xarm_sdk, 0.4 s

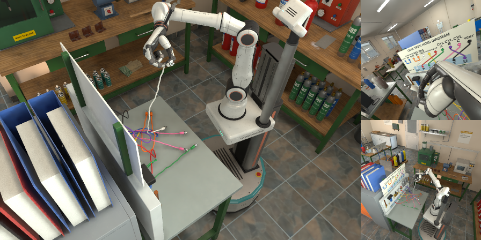R 480 24 585, -19 85 -49, 97 23 2, 0, tips 24 58 155, 26 77 156, 10 64 89, -15 61 80, -31 60 72. Base. Camera 831 953 1409, -26 -58 -77, -92 39 1
arm.set_servo_cartesian([480.4, 24.2, 585.4, 177.8, -60.9, 105.0])
arm.set_gripper_position(0)
arm.move_thumb(24.3, 57.7, 154.7)
arm.move_index(26.3, 77.1, 156.0)
arm.move_middle(9.5, 64.1, 88.7)
arm.move_ring(-14.6, 61.2, 79.7)
arm.move_little(-31.3, 59.8, 72.5)
base.move(0.0, 0.0, 0.0)

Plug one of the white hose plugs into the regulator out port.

arm.set_servo_cartesian([482.2, 42.7, 646.5, 179.8, -61.5, 98.0])
arm.move_thumb(26.5, 72.5, 146.5)
arm.move_index(29.3, 64.2, 148.4)
arm.move_middle(9.5, 64.1, 89.6)
arm.move_ring(-14.9, 61.5, 79.3)
arm.move_little(-30.3, 59.2, 72.9)
